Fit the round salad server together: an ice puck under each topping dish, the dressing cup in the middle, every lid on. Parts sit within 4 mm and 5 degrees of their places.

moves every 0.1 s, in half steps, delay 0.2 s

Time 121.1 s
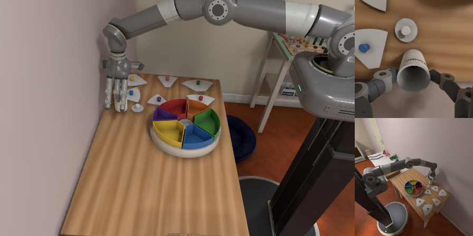C540 R455675494499600500498500400052t500461676i530612668m500536678r470607671e543568471

R564448476i500493505
R571452474499502498500
R585468469i500496502
R598486465499502498500i500500499
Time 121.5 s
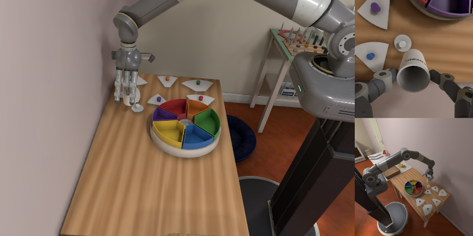C540 R467662489498600500498500400051t500461676i530607670m500536678r470605672e547542469

R605496462
R607500459499502498500i500497501
R609500461i500495503
R607500461499502496500
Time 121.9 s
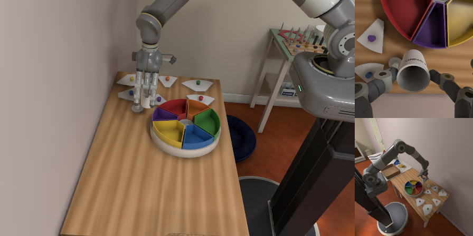C540 R489659481498600500497500400051t500461676i530605671m500536678r470605672e557521467

R607500461
R605500462499502498500
R594500466
R579500471499502498500
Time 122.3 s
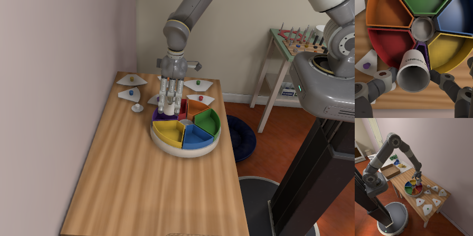C540 R510659474499600500495500400051t500461676i530600674m500536678r470605672e566508463

R550500481
R524500490
R508500497
hold
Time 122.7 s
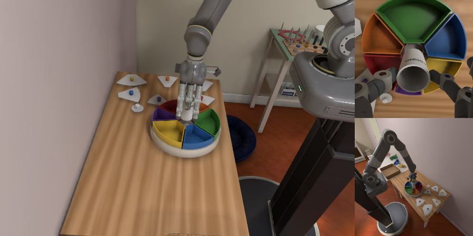C540 R528659467499600500494500400051t500461676i530600674m500536678r470605672e572502460

hold
hold
R500508500
R500518500499502498500
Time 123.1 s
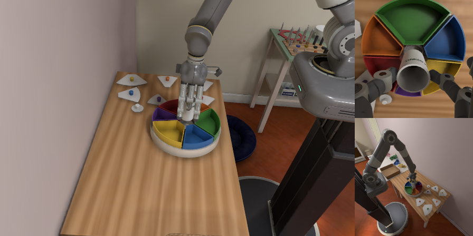C540 R528659467499600500494500400051t500461676i530600674m500536678r470605672e572501460

R500530500e476520498
R500538500
R500536500
R500532500
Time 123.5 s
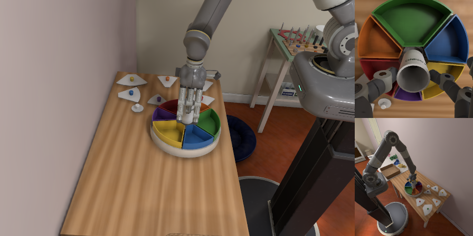C540 R528664467500600499493499400051t500461676i530600674m500536678r470605672e569504460

R500526500
R502522499
R500518500
R500516500
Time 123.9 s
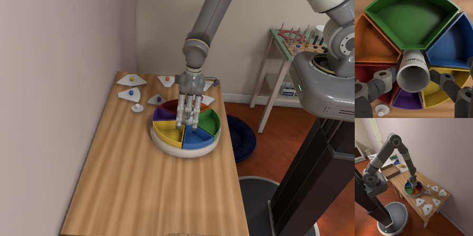C540 R528671467500600499493499400051t500461676i530600674m500536678r470605672e564509461

R500512500
R500508500
hold
hold
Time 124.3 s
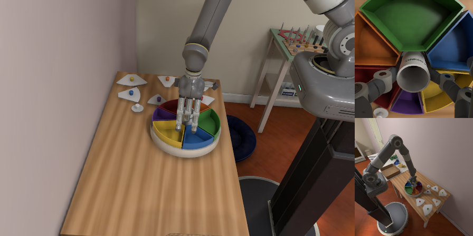C540 R528675467500600499493499400051t500461676i530600674m500535678r470605672e562512462

Rt500503500m500496500r500503498
Rt500499500m500499500r500501500
Rt500498500m500501500
Rt500497500m500503500
Rt500497500r500499500
Ri500502499m500503500r500501499
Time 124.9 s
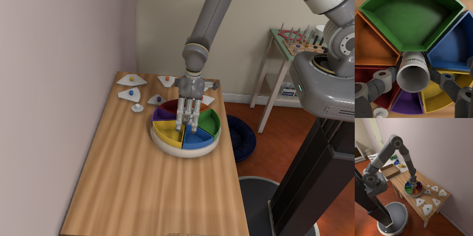C540 R528675467500600499493499400053t500460676i530600674m500536678r470605672e562512462

Rt500499500i500510494r500508495
Ri500516490r500513491
Ri500516489r500513490
Ri500514489r500506495
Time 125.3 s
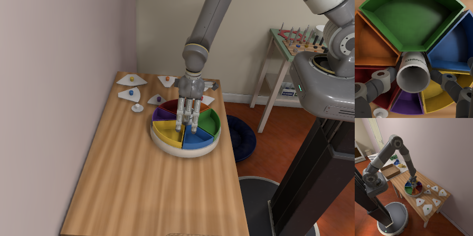C540 R528675467500600499493499400059t500457676i530603673m500539678r470607670e562513462

Ri500510492r500505496
Rr500505496
hold
R500494500i500501499r500505496
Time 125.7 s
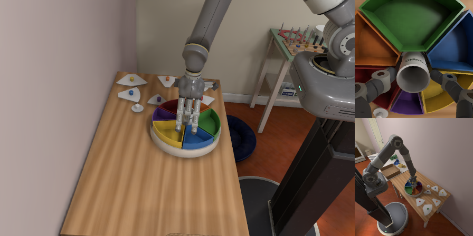C540 R528675467500600499493499400059t500457676i530621660m500540678r470615665e562513462

R500484500r500505496
R500466500r500505496
R500444500r500505496
R501444502t500508500m500492500
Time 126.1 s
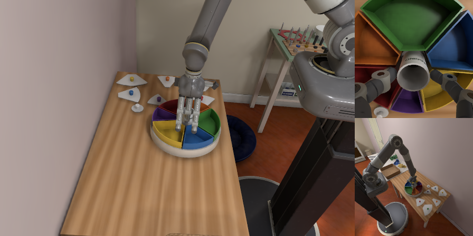C540 R528673467500600499493499400059t500457676i530624658m500540678r470620661e563511462

R499464504t500512500m500488500
R487484519500504500500t500512500m500488500
R474494541500508500500t500501500m500498500
R462500562500512500500t500505499i500498502m500493498r500500499
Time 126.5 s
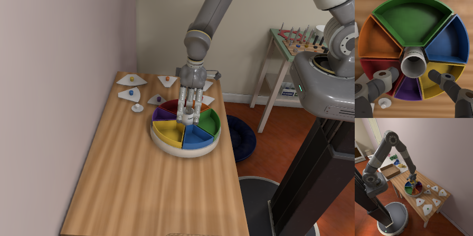C540 R529663467500600499493499400048t500462676i530624657m500534678r470623659e569504461

R449502579500516500500t500501500i500501500m500499500r500502498
R442502590499520498500t500506499i500498502m500492498r500501499e480532534
R441500592500520500500t500502500i500501499m500499501r500504496
R441504592503520501500t500502500m500497500r500503497
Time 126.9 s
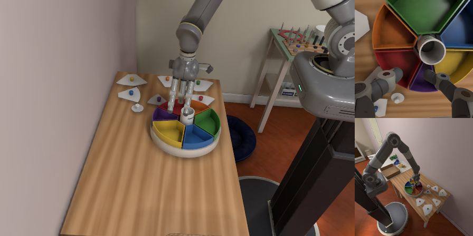C540 R520662480500600500484499401035t500468676i530624658m500527677r470621661e568507467

R441514594503520501500t500506499i500499501m500492498r500500499
R442538590500518500500t500501500i500503498m500498500r500504496
R446568584500516500500i500504497m500503501r500503497
R457588567503514501500t500499501i500503497r500507494
